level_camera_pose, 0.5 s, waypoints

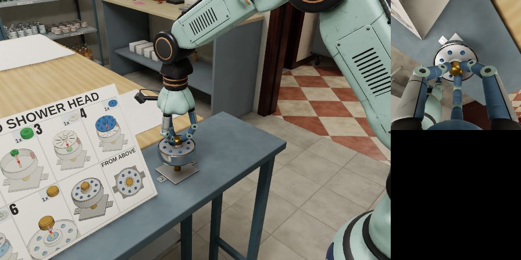R -45 476 728, 0 100 0, 54 0 84, 20, tips 0 -18 146, 17 7 145, -13 13 146. Base. Camera 590, 1 53 85, 100 -1 0
R489619432500600500554500584020t500500500i500500500m500500500 B500500500

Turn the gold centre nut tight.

R489619432500600500555500583005t501521488i474494486m517472482 B499500500
